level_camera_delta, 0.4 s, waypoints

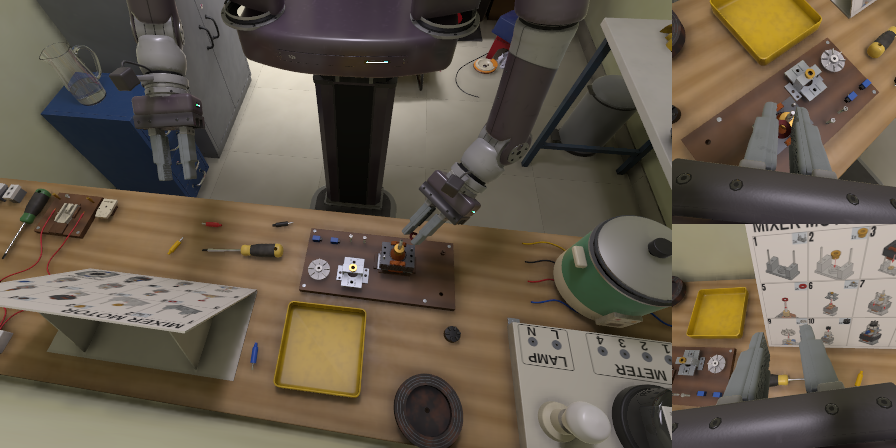R -287 437 358, 3 64 -77, -100 0 -4, 31. L 131 578 307, -58 72 -38, -55 -1 83, 17. Base. Camera 738, -3 87 50, 100 4 0

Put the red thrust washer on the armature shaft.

R500500500 L474498494500504502483
